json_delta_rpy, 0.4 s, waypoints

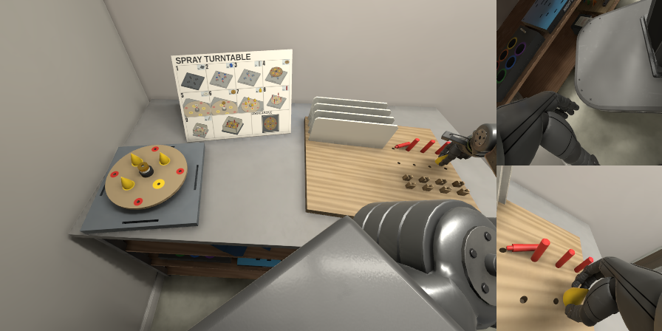R 122 -799 884, -1 0 -100, 29 -96 0, 22, tips 13 22 104, 20 56 105, 5 56 105, -8 34 50, -18 33 46. L 110 257 432, -30 35 -89, -57 68 46, 81, tips 13 10 103, 18 -89 104, 3 -90 105, -11 -90 102, -24 -88 86. Base. Head -32 52. Camera 114 -42 1376, 52 -33 -79, -53 -85 0

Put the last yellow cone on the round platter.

{"right": {"position": {"x": 65.4, "y": 96.9, "z": 14.7}, "rotation": {"roll": 0.2, "pitch": -0.2, "yaw": 18.2}, "grip": 0.09, "thumb": {"thumb_x": 0.8, "thumb_y": 9.2, "thumb_z": -2.4}, "index": {"index_x": -0.6, "index_y": -4.3, "index_z": -0.9}, "middle": {"middle_x": -0.1, "middle_y": -3.6, "middle_z": -0.9}, "ring": {"ring_x": 0.0, "ring_y": 1.0, "ring_z": -2.7}, "little": {"little_x": -0.1, "little_y": 1.2, "little_z": -2.6}}, "left": {"position": {"x": 0.1, "y": 0.0, "z": -0.1}, "rotation": {"roll": 0.0, "pitch": 0.1, "yaw": 0.0}}}
